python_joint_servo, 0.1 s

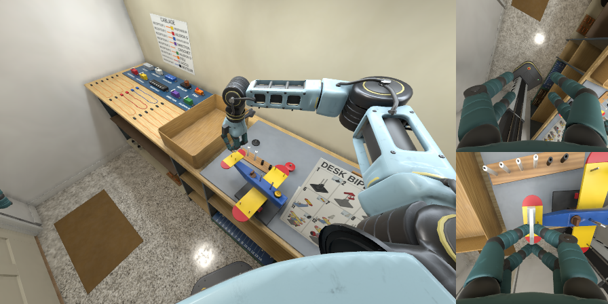R joints 94 44 -101 94 -88 81 29, 505 -195 237, 0 1 -100, -94 -35 0, 0, tips 19 -8 130, 19 7 131, -19 5 130, -19 -5 130. L joints 127 84 -100 119 -74 110 1, 360 356 414, 0 0 -100, 81 -59 0, 56, tips 19 36 131, 19 -36 131, -19 -36 131, -19 36 131. Torso joints 854. Base. Head -21 50. Camera 125 -26 699, 59 -23 -77, -35 -94 0
right.servo_j([1.646, 0.773, -1.769, 1.647, -1.528, 1.412, 0.505])
right.gripper.move(0.000)
right.move_thumb(0.019, -0.008, 0.130)
right.move_index(0.019, 0.007, 0.131)
right.move_middle(-0.019, 0.005, 0.130)
right.move_ring(-0.019, -0.005, 0.130)
left.servo_j([2.209, 1.474, -1.753, 2.083, -1.284, 1.928, 0.022])
left.gripper.move(0.056)
left.move_thumb(0.019, 0.036, 0.131)
left.move_index(0.019, -0.036, 0.131)
left.move_middle(-0.019, -0.036, 0.131)
left.move_ring(-0.019, 0.036, 0.131)
torso.move(0.854)
base.move(0.000, 0.000, 0.000)
head.move(-0.361, 0.880)

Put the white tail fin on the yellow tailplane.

right.servo_j([1.669, 0.767, -1.794, 1.645, -1.519, 1.390, 0.820])
right.move_thumb(0.019, 0.012, 0.119)
right.move_index(0.019, -0.023, 0.110)
right.move_middle(-0.019, -0.021, 0.111)
right.move_ring(-0.019, 0.021, 0.112)
left.gripper.move(0.057)
left.move_thumb(0.019, 0.037, 0.131)
left.move_ring(-0.019, 0.037, 0.131)
